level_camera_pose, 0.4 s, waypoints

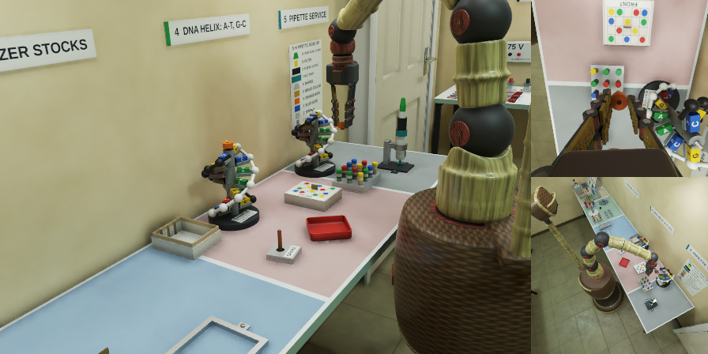R 227 381 1495, 0 100 -1, -86 0 51, 27. Base. Camera 603, -2 35 94, 100 5 0
R557595624500600499414500551027 B500500500

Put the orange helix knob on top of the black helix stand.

R549583645500600500400500501020
